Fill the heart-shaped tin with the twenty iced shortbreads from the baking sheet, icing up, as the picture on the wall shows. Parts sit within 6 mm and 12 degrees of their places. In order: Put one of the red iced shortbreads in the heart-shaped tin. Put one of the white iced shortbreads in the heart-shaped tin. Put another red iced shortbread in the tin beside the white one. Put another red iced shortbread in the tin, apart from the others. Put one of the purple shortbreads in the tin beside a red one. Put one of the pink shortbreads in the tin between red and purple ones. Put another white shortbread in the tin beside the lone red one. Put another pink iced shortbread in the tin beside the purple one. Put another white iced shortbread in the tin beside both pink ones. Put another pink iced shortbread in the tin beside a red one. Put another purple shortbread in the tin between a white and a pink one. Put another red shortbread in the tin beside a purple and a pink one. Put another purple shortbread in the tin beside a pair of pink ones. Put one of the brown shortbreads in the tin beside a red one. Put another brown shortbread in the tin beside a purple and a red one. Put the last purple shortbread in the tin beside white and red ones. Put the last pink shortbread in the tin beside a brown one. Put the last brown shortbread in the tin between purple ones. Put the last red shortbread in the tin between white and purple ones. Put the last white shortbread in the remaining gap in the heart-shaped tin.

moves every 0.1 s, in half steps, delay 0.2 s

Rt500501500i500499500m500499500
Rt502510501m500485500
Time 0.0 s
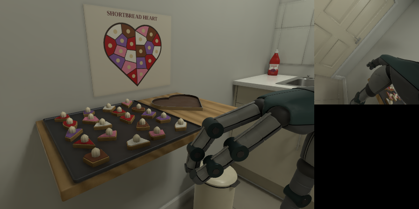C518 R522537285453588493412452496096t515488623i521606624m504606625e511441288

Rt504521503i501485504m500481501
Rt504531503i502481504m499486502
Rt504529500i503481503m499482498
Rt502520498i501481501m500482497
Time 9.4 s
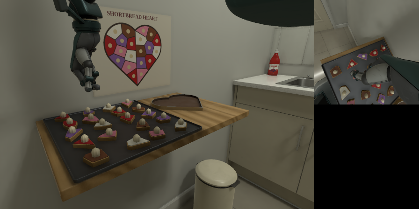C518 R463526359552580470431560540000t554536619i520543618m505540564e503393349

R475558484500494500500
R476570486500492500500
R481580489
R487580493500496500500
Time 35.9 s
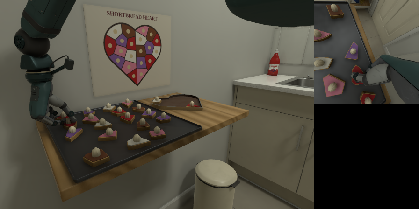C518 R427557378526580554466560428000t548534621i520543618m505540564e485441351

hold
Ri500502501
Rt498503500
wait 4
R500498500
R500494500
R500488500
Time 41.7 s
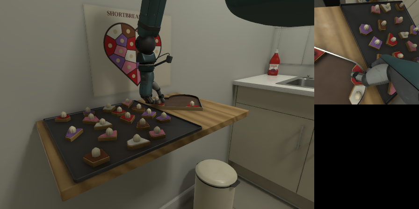C518 R498557430529580553461560430000t551535620i520542617m505540564e517420390

Ri500501500
Rt501498500i500501500
hold
Rt501498500
Rt501498500
Rt504497499
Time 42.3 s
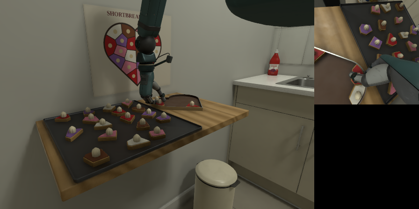C518 R498557430529580553461560430000t554531619i520543618m505540564e517420390

R498498501
R498494501
R498488501
R500480500
R500472500
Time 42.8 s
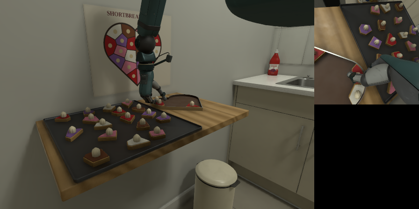C518 R498556430529580553461560430000t558528618i520544618m505540564e517420390

R497466500
R487472493500496500500
R472482484500488500500
R451490473500480500500
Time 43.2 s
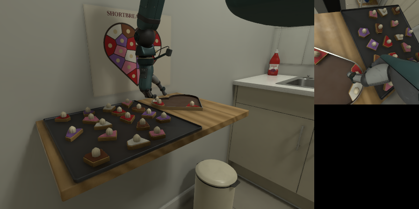C518 R497550430529580553461560430000t558527618i520544618m505540564e517415389

R429492461500472500500
R413494451500464500500
R401498445500458500500
R397500443500458500500
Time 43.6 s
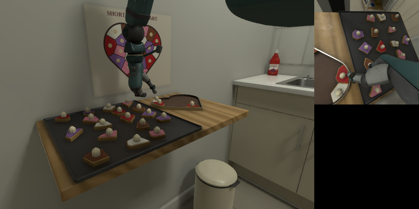C518 R485547423520580557474560425000t558527618i520544618m505540564e512413383

R396502442500458500500
R396502442500458500500
R397500443500458500500
R397500443500456500500
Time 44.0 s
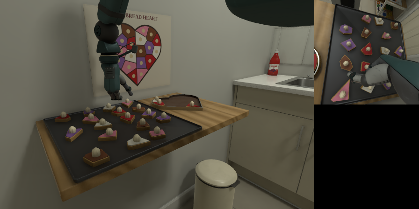C518 R462547411501580560499560420000t558527618i520544618m505540564e502416373

R397500446500456500500
R397500446500458500500
R400500447501458502500
R411502451501462502500
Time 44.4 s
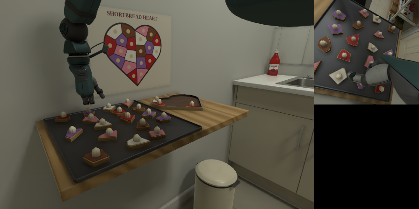C518 R439547399483580557524560424000t558527618i520544618m505540564e493423364

R425508460501468502500
R446514474500478500500
R468518485500486500500
R485512491
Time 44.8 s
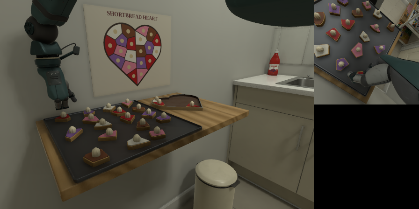C518 R420548389468580551543560432000t558527618i520544618m505540564e487433356

R496504498
hold
hold
hold
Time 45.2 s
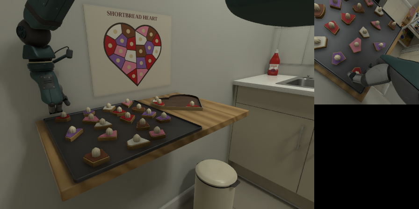C518 R417551387466580549546560434000t558527618i520544618m505540564e486439354

R500500500t501485500
Rt499500500
Rt497513501
Rt497517500
hold
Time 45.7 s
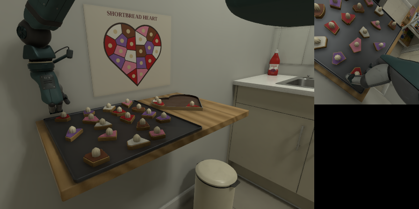C518 R417551387466580550545560434007t558520618i520544618m505540564e486439354

Rt499503500
hold
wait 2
R500508500t500498500
R500516500
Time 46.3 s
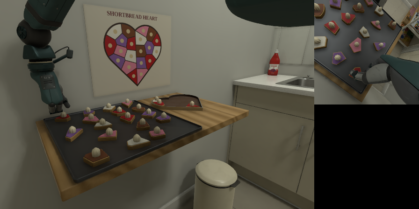C518 R417551387466580550545560434000t555536619i520544618m505540564e486439354

R500522500
R500524500t500501500
R502520499
R500512500
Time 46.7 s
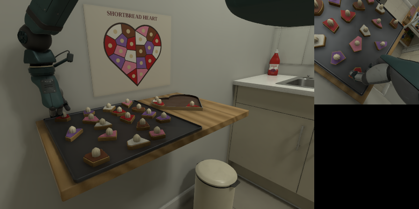C518 R417553387466580550545560434000t555534619i520544618m505540564e486442354

R500508500
Rt500499500
hold
hold
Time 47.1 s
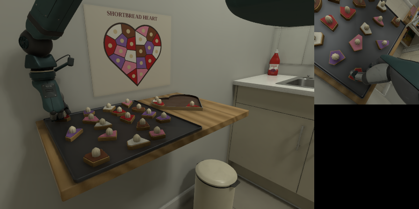C518 R417557387466580550545560434000t555535619i520543617m505540564e485445354

Rt496498502
hold
Rt496500501
Rt496500501
Rt496500501
Rt496501501
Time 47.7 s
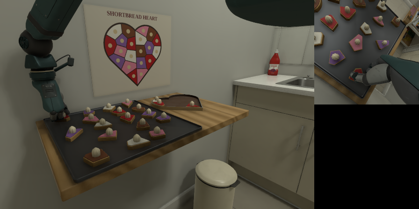C518 R417557387466580550545560434000t551534621i520543617m505540564e485445354

Rt496503501
Rt496504500
hold
Rt497504500
